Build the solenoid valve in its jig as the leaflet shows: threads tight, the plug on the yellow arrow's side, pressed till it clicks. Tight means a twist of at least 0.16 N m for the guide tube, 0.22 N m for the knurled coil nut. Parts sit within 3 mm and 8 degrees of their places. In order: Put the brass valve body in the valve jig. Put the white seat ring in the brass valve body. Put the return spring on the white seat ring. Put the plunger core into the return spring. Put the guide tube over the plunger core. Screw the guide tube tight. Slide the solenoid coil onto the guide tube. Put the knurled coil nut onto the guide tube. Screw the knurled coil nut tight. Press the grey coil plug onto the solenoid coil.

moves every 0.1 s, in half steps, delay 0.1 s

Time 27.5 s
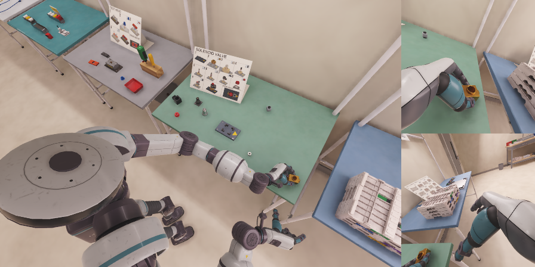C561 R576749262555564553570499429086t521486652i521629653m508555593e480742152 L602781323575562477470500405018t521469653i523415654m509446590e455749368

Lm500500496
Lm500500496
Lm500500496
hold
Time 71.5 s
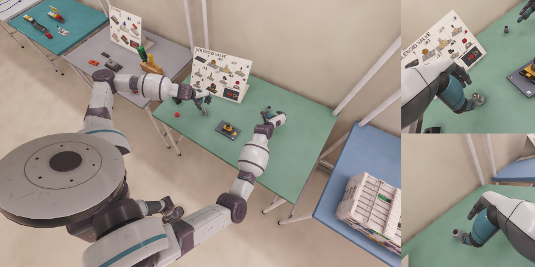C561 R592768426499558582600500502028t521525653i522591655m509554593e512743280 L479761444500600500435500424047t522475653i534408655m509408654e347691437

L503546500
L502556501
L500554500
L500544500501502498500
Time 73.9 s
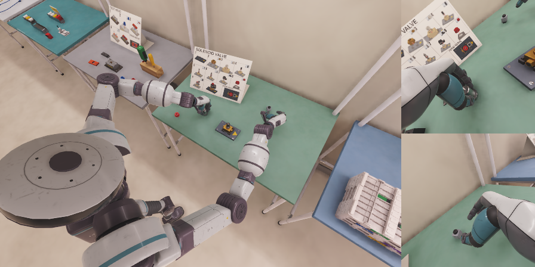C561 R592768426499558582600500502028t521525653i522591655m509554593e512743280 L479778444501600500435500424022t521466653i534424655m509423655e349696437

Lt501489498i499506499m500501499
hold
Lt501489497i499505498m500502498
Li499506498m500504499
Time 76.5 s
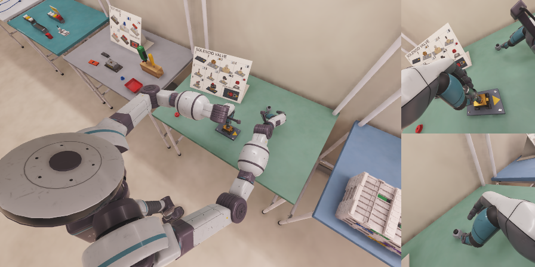C561 R592768426499558582600500502028t521525653i522591655m509554593e512743280 L517753408501600500469501405018t522463653i534425655m509423654e405717431

hold
hold
hold
L500504500502500501500
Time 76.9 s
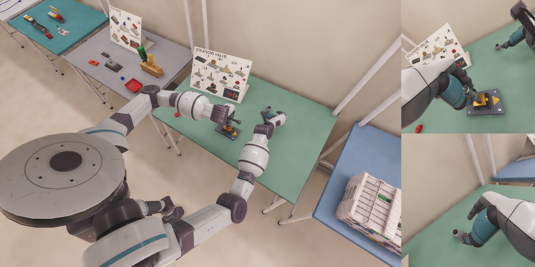C561 R592768426499558582600500502028t521525653i522591655m509554593e512743280 L518753408501600500469501405018t522463653i534425655m509423654e405717431

L500508500
L500508500
L500506500
L500506500
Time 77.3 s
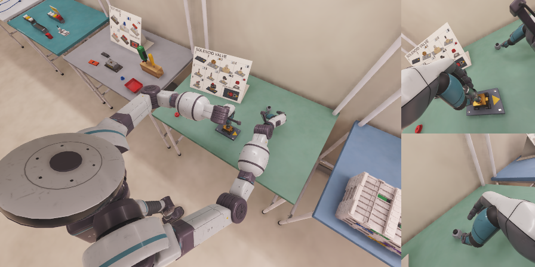C561 R592769426499558582600500502028t521525653i522591655m509554593e512743280 L518755408500600501469501405018t522463653i534425655m509423654e405717430

L500506500
L500506500
L500508500m499506498
L500510500
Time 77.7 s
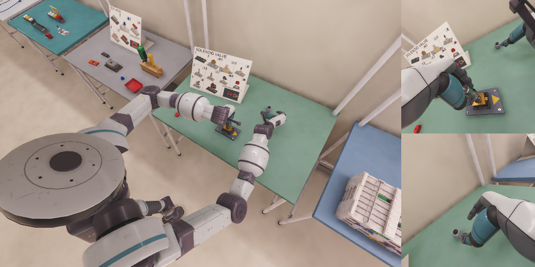C561 R592768426499558582600500502028t521525653i522591655m509554593e512743280 L518756408501600501469501405018t522463653i534425655m509423654e405718430

L500510500
L500510500
L500510500
L500510500
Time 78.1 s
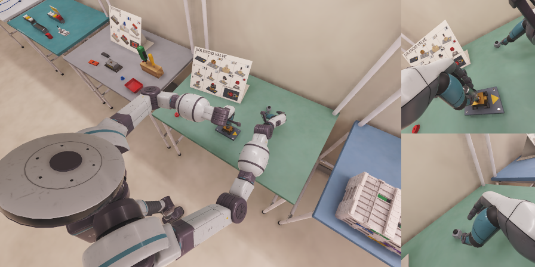C561 R592768426499558582600500502028t521525653i522591655m509554593e512743280 L518759408501600501469501405018t522463653i534425655m509423654e405719430

L500510500
L498512499
L498512499
L500510500
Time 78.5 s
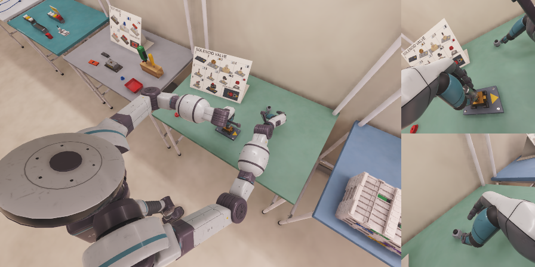C561 R592768426499558582600500502028t521525653i522591655m509554593e512743280 L518761408500600501469501405018t522463653i534425655m509423654e404720429

L500508500
L500510500
L500510500
L500510500
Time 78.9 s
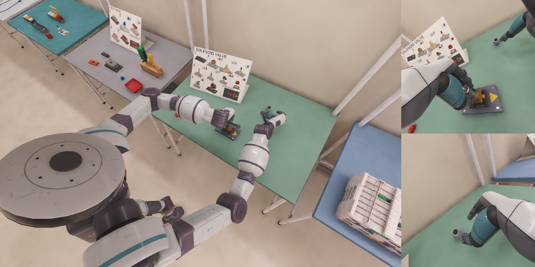C561 R592768426499558582600500502028t521525653i522591655m509554593e512743280 L518764408500600501469501405018t522463653i534425655m509423654e404721429

L500510500
L500508500
L500506500
L500504500e499494502
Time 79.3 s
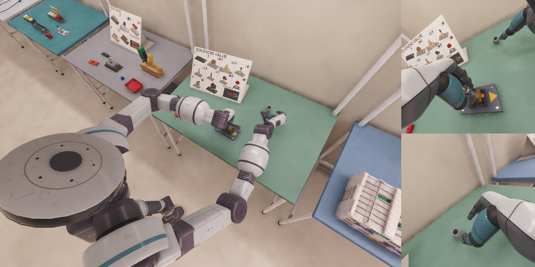C561 R592768426499558582600500502028t521525653i522591655m509554593e512743280 L518765408500600501469501405018t522463653i534425655m509423654e403722428

L498504499
L499504502
hold
hold
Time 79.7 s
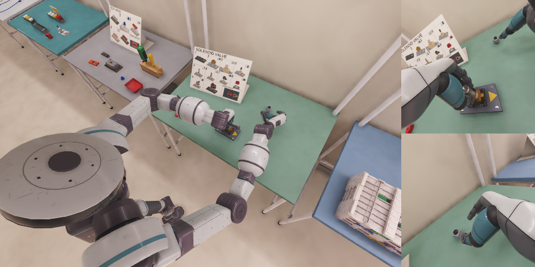C561 R592769426499558582600500502028t521525653i522591655m509554593e512743280 L518766408501600501469501405018t522463653i534426654m509423654e403721429

hold
L500502500500538500500
L499502502499576502500
L496500502497592500500e415450538
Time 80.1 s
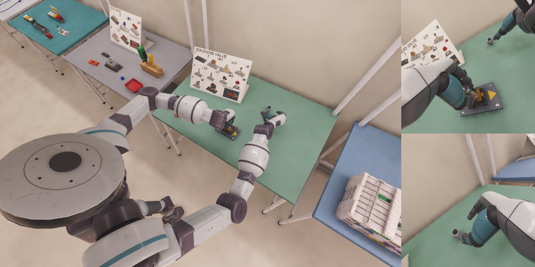C561 R592769426499558582600500502028t521525653i522591655m509554593e512743280 L518766408500600501445501417018t522463653i534426654m508424654e397717432

L496500502496594499500
L498500503498594499500t499487497i498509498m500505498
L499498502498592499500e443450522
L498498503497584498500
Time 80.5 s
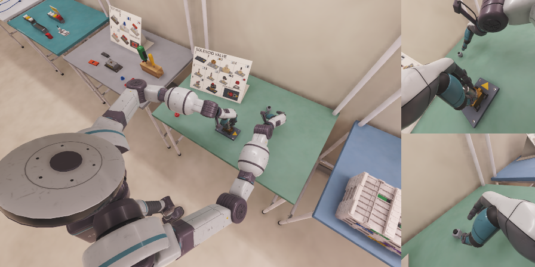C561 R592768426499558582600500502028t521525653i522591655m509554593e512743280 L518766408499600502405500470018t523463653i534425655m508424654e383707437

L498500503496576499500e479454514
L498500503496570499500
L499498504498568499500
L499498504498566499500
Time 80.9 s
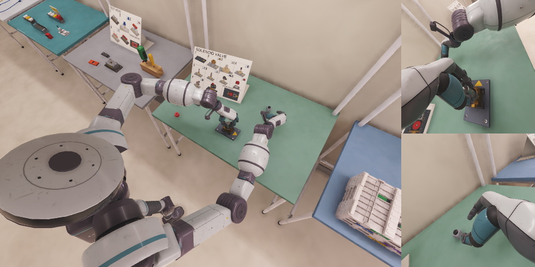C561 R592768426499558582600500502028t521525653i522591655m509554593e512743280 L517766408500600501403500523018t522463653i534425655m508423654e382700440

L500498503498568499500
L500498503497570500500e538500499
L500498503499572502500
L500500503500580503500
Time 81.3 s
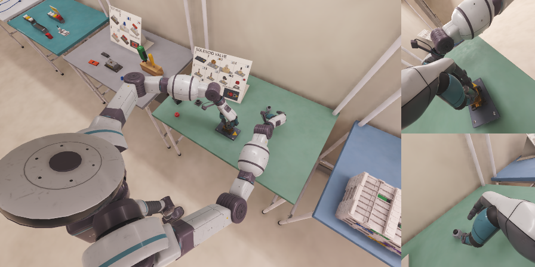C561 R592769426499558582600500501028t521525653i522591655m509554593e512743280 L517766408501600500426501567018t522462653i534425655m508423654e389701439

L500500503500588503500
L502500501499592502500
L502500501500594503500e600502479
L502498501502594501500
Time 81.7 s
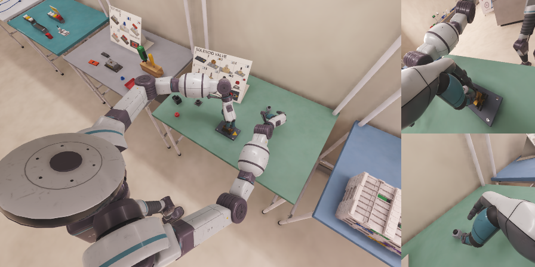C561 R592769426499558582600500501028t521525653i522591655m509554593e512743280 L517766408502600500483501599018t522463653i534425655m508423654e406704436

L503498500503594502500e601480474
L503498500502594504500e599474473
L501498498502594504500
L501500498503592502500e581472474
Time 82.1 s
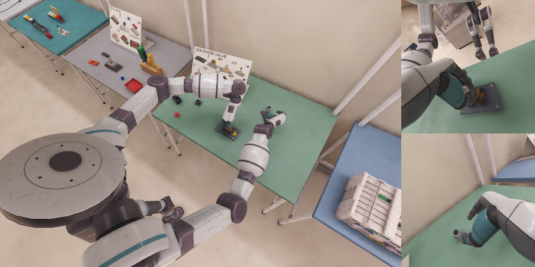C561 R592769426499558582600500502028t521525653i522591655m509554593e512743280 L517766408502600499549500587018t522463653i534426655m508424654e425700430

L501498498503586502500e570446481
L501498498503556502500
Le522478494
L500498500
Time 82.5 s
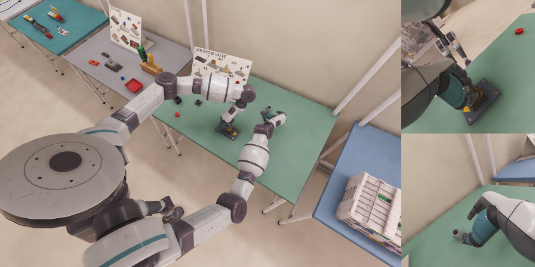C561 R592769426499558582600500502028t521525653i522591655m509554593e512743280 L518766408501600500580499560018t522463653i534426655m508424654e434693428

L499498502500502500500
hold
L500498500
Lt500490497i499506497m500503498
L500500500t500497499i499502499m500501499
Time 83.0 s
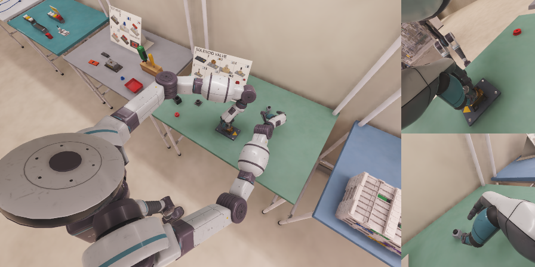C561 R592768426499558582600500502028t521525653i522591655m509554593e512743280 L517766408501600500581499559019t522464653i534425655m508423654e434692428

Lt500501500i500499500m500499500
hold
Lt500501500i500499500m500499500
Li500499500m500499500
Lt500503500i500497500m500497500
Li500497500m500497500
Lt500502500m500498500
Lt500499500i500496500
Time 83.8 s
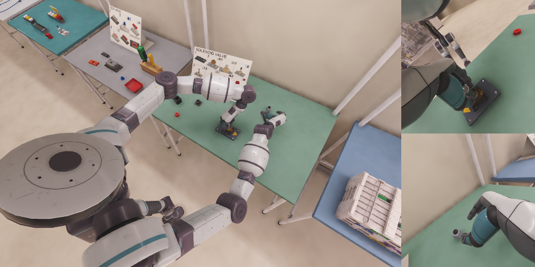C561 R592768426499558582600500502028t521525653i522591655m509554593e512743280 L517766408501600500581499559026t521467653i534421655m508419654e434692428

L500500500500494500500t500499500m500499500
L500500500500462500500t500501500i500496500m500497500
L500500500500428500500
L498502503500410500500t500501500e435512528
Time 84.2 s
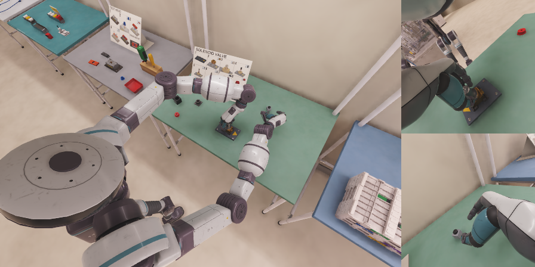C561 R592769426499558582600500502028t521525653i522591655m509554593e512743280 L518766408501600501568499573029t521467653i534417655m509417654e430694430

L498500503498406499500
L499498502497406498500e412506533
L498500499497408498500
L500500500498408496500e401498530
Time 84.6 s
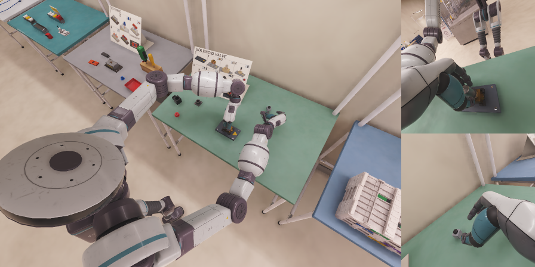C561 R592768426499558582600500502028t521525653i522591655m509554593e512743280 L517766408500600501507499600031t521468653i534416655m509416654e413695436

L499500502498408496500
L497500500498408496500
L497498500498412496500e414482517
L498498499498420496500
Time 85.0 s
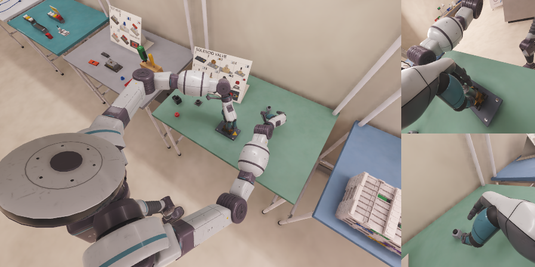C561 R592768426499558582600500502028t521525653i522591655m509554593e512743280 L517766408499600501443499582031t521468653i534416655m509416654e394693441

L500500497498428496500
L500504497500432497500
L500500497500436497500
L500498497500438497500e467518497
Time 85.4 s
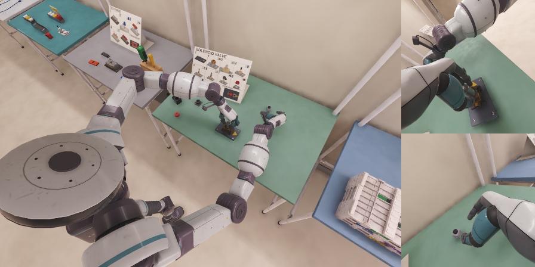C561 R592769426499558582600500502028t521525653i522591655m509554593e512743280 L517766408499600500409499542031t521468653i534416655m509416654e385690442

L500500497501436498500e472550491
L498502499501432498500e479572484
L501502498502428497500e490576480
L503500500502422497500
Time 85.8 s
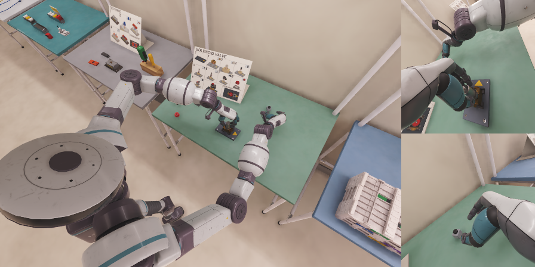C561 R592769426499558582600500502028t521525653i522591655m509554593e512743280 L517766408499600499400499495031t521468653i534416655m509416654e381703439

L501498498503416500500t500499500i499502499
L501500498503410500500
L502502497503408500500t500495499i499504499m500501500
L502502497504408501500t500498500i500501500e582550469
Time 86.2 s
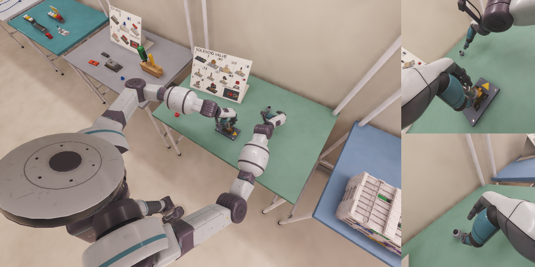C561 R592768426499558582600500502028t521525653i522591655m509554593e512743280 L517766408501600498423500437029t521467653i533418654m509416654e389713435

L503502500503408502500t500499500i500499500m501500500
L501500498503430502500t500497499i501500500m500501499
L500502497503468502500t501491498i500503499m500504499
L500500500503492502500t501486497i499506499m500506499
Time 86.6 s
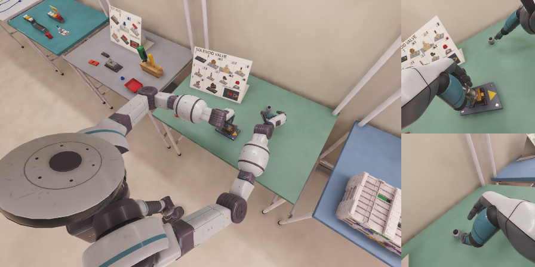C561 R592769426499558582600500502028t521525653i522591655m509554593e512743280 L517766408502600499468499405026t521465653i534419654m509417654e402721429

Li499505499m500505499
Li499505499m500504499
Lt501489497i499507499m500504499
L502500501502524501500
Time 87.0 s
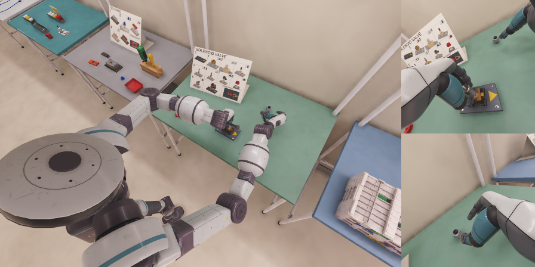C561 R592768426499558582600500502028t521525653i522591655m509554593e512743280 L517766408501600500469500405019t522461653i533421654m509421653e403721429

L500500500502560501500e445464528
L499500502500584500500
L498500503498592499500
L499500502498594499500t500488497e424450527
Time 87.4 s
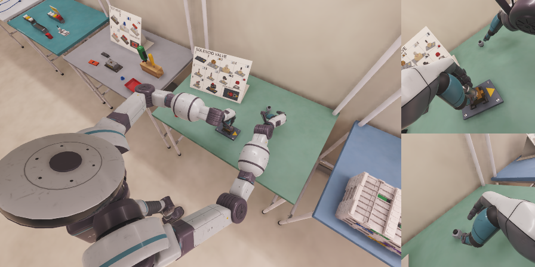C561 R592768426499558582600500502028t521525653i522591655m509554593e512743280 L517766408499600501431500428019t522461653i533421654m509422653e390713435

L500500503498594499500
L500500503496590499500
L500500500496584499500e475454516
L500500500497578498500e495440519
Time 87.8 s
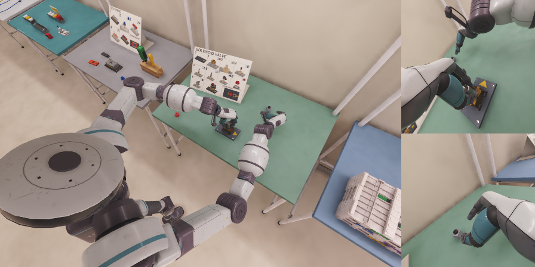C561 R592768426499558582600500502028t521525653i522591655m509554593e512743280 L517766408499600501401499487018t522461653i533421655m509422653e381703439

L502500501497570498500e509436517
L502500501497564500500
L502500501497564500500
L502500501497566500500
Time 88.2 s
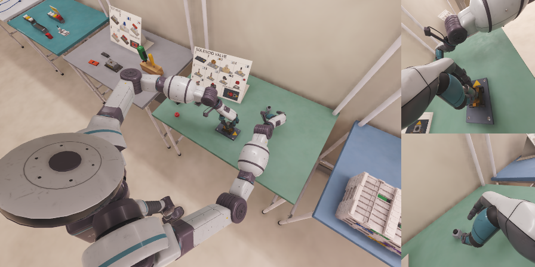C561 R592768426499558582600499502028t521525653i522591655m509554593e512743280 L517766408500600501407500537018t522460653i533421655m509422653e384695441

L500500500497568500500
L501500498499576502500t499489497e556512493
L501500498500586500500
L503500500499590502500
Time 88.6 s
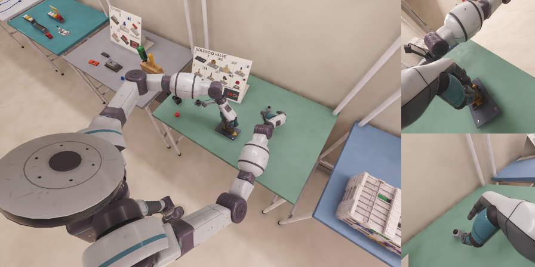C561 R592769426499558582600500501028t521525653i522591655m509554593e512743280 L517766408501600500439501579018t522460653i533421655m509421654e395698439

L501500498500592503500e597508479
L502500497502594504500
L501500496502594504500
L500500497502594504500e597492469
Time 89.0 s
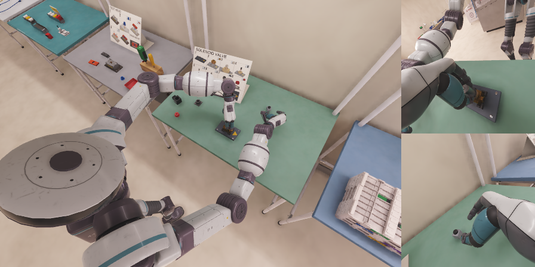C561 R592768426499558582600500501028t521525653i522591655m509554593e512743280 L518766408502600499502500600019t521461653i533421655m509421654e414699434

L501500498503594502500
L501502498503592502500
L500502497503592502500e575468475
L498500499503570502500e557456486
